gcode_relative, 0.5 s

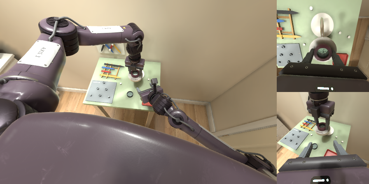R 444 89 194, 63 52 -58, 64 -77 0, 72. L 561 188 144, 0 0 -100, 8 -100 0, 59. Camera 118 21 758, 45 15 -88, 31 -95 0

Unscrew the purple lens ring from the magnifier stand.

T2 G91 G1 X0.0 Y0.0 Z0.0 A0.0 B0.0 C58.0 S48.9
